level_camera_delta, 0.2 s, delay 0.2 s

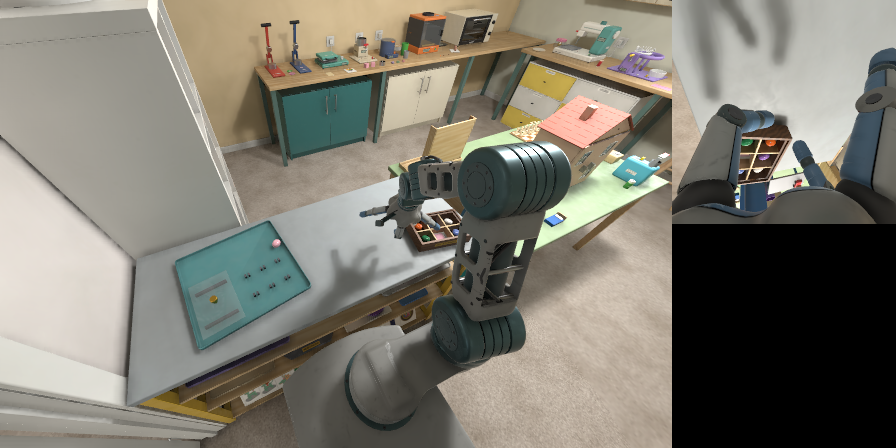R 214 644 576, 6 93 36, 21 -36 91, 42, tips 0 -31 158, 124 0 138, 0 31 158, -124 0 138. Base. Head -25 49. Camera 1565, 0 75 66, 100 0 0

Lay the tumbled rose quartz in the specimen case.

R396486498511463489499t500500500i500500500m500500500r500500500 B500500500
